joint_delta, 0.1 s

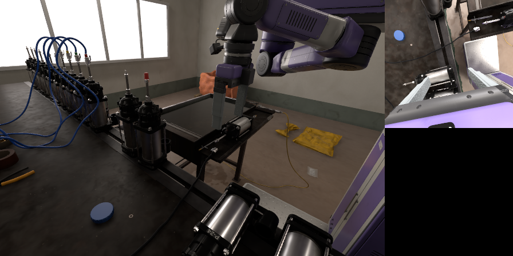R joints -142 102 78 92 -103 -102 47, 241 527 332, 0 0 -100, 0 -100 0, 110. Torso joints 351. Camera 32 948 527, 56 -70 -45, -77 -64 4

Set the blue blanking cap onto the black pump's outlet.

R501510497494491496502500 T477
